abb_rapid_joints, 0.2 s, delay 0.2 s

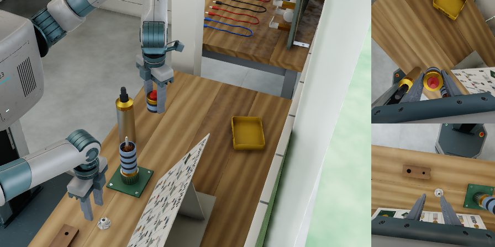R joints 105 41 -105 115 -82 81 -113, 540 -194 111, 0 -1 -100, -9 100 -1, 46. L joints 133 32 -125 111 -58 71 128, 538 168 234, 0 -1 -100, 92 -40 0, 52. Torso joints 585. Base. Camera 1119 -796 1221, -32 65 -69, 89 46 2
T_ROB_R: MoveAbsJ [104.9,41.4,-104.8,115.5,-82.1,81.3,-113.3], vmax, fine, tool0;
T_ROB_R: g_MoveTo 46.2;
T_ROB_L: MoveAbsJ [133.3,32.0,-125.1,110.8,-57.8,71.0,128.3], vmax, fine, tool0;
T_ROB_L: g_MoveTo 51.7;
Set_torso [585.3];
Set_base [0.0,0.0,0.0];

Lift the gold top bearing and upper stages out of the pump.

T_ROB_R: MoveAbsJ [101.4,38.2,-105.7,115.4,-85.8,78.1,-111.0], vmax, fine, tool0;
T_ROB_L: MoveAbsJ [123.2,39.8,-126.1,114.8,-71.5,68.3,129.8], vmax, fine, tool0;
T_ROB_L: g_MoveTo 41.5;
Set_base [0.1,-0.1,0.0];
